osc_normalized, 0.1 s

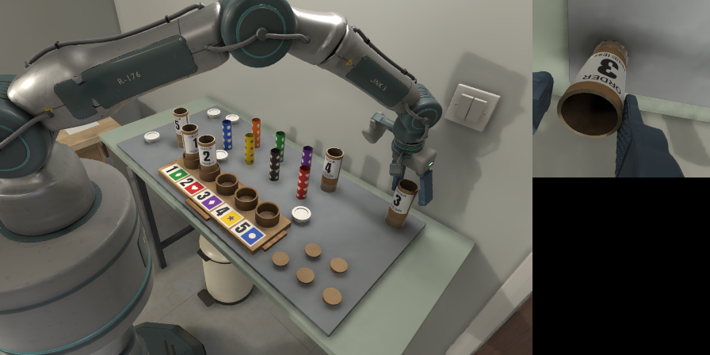R 797 -144 120, 24 6 -97, -22 98 1, 64. Base. Camera 191 -571 667, 35 69 -63, 90 -43 3

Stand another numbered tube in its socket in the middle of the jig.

[0.000, 0.000, 0.000, 0.000, 0.000, 0.000, -0.42, 0.000, 0.000, 0.000]
